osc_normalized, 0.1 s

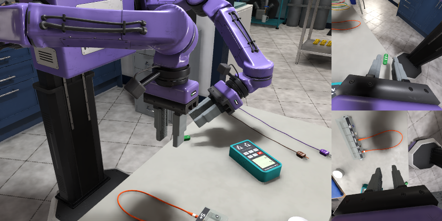R 554 -256 942, 1 -2 -100, -100 0 -1, 30. L 504 -41 866, -53 -63 -57, -76 65 0, 32. Camera 819 -672 1267, -49 73 -47, 83 56 0

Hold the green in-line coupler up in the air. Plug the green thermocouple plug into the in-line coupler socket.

[0.000, 0.000, 0.000, 0.000, 0.000, 0.000, 0.37, 0.009, 0.011, 0.026, 0.000, 0.000, 0.000, 0.33]
